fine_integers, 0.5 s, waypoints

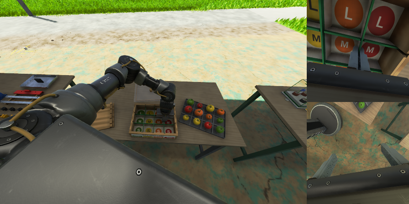R 461 -370 549, 0 0 -100, 91 -42 0, 110. L 472 122 41, 0 0 -100, 40 -92 0, 2. Base. Head 26 52. Camera 117 33 719, 55 27 -79, 44 -90 0
46054,-36985,54916,26425,16962,-5,11000,47215,12204,4122,-30751,-6378,29,240,0,0,0,4573,9075

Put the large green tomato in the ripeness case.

46127,-37018,54921,26384,16972,0,11000,47217,12204,4117,-30823,-6392,-4,2641,0,0,0,4572,9075
